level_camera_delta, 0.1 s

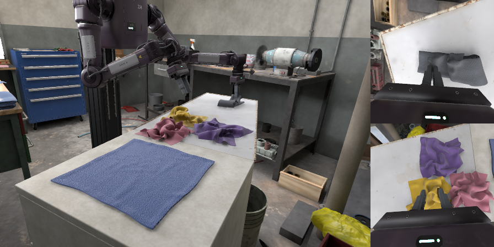R 15 215 1023, 43 88 -21, -44 0 -90, 33. L 335 307 1407, 7 100 -1, -61 4 -79, 4. Base. Camera 1160, 1 34 94, 100 -4 0

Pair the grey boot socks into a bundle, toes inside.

R500500500 L492488491502499494500 B500500500
